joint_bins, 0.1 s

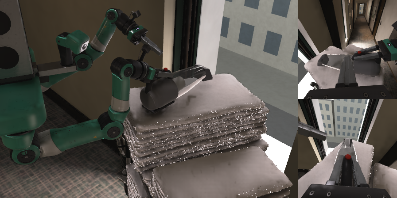R joints -1 85 90 -160 110 -3, 563 -115 1611, 84 33 -42, 37 -93 1, 25. L joints -7 106 42 -138 92 -23, 561 -33 1667, 53 -74 -42, -81 -58 1, 0. Torso joints 639. Base. Camera 91 -1163 2256, 29 78 -56, 94 -35 0

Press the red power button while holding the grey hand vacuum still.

128 124 131 128 129 127 0 126 127 131 127 129 130 1 128 128 128 128
